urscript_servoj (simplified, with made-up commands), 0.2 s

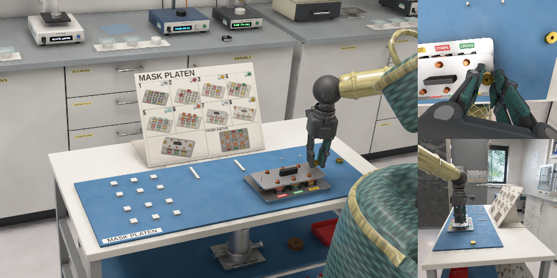R joints 131 51 47 114 -71 -72 -105, 671 -276 84, 1 0 -100, -42 -91 -1, 21. Torso joints 573. Camera -551 823 963, 77 -45 -46, -48 -88 6
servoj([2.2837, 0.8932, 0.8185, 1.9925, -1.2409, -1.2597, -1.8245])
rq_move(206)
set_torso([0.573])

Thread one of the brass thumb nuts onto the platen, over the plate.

servoj([2.2805, 0.8936, 0.8155, 1.9928, -1.2446, -1.2544, -1.8246])
rq_move(230)
